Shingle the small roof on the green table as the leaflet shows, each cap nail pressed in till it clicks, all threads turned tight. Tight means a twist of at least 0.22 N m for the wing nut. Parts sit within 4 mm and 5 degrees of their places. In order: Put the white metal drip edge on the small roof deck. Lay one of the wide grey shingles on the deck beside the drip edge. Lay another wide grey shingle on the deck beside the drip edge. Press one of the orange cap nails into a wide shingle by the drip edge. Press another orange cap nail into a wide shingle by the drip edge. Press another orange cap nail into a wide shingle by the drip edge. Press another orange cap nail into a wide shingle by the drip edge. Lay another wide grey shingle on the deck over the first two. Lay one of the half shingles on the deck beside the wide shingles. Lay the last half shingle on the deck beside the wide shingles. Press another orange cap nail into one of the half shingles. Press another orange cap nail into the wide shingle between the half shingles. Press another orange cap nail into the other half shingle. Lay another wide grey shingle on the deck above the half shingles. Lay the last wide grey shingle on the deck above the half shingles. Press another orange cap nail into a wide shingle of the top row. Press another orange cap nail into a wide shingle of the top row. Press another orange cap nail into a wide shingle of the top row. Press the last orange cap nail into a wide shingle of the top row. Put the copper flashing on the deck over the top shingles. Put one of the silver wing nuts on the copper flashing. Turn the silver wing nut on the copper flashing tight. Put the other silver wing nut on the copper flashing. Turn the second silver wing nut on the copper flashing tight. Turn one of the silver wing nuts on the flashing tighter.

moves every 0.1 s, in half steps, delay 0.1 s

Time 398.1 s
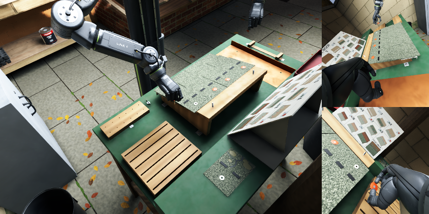C550 R508663397510599487578484439009t515524591i515553592m505537555r492535549l482535544e421584411 L599653502500600500533500595007t514475590i515446592m505464562r491466555l482467550e595576587

R591510514495482497500
R561520510498490500500
R534522504
R514514501500498500500
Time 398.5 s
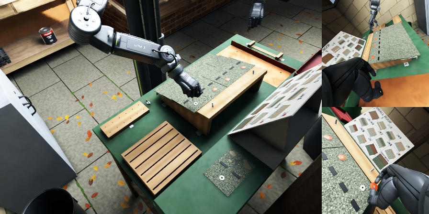C550 R521666398512598486583483447009t515524591i515553592m505537555r492535549l482535544e432587409 L600653501500600500533500595007t514475590i515446592m505464562r491466555l482467550e595576587

R502508500
hold
hold
hold
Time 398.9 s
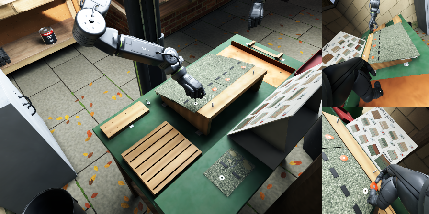C550 R521667398512598486583482447009t515524591i515553592m505537555r492535549l482535544e433588409 L600653502500600500533500595007t514475590i515446592m505464562r491466555l482467550e595576587

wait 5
R496500501500500498500
R496502501501498494500
R497504503504498493500
R497506503504498493500
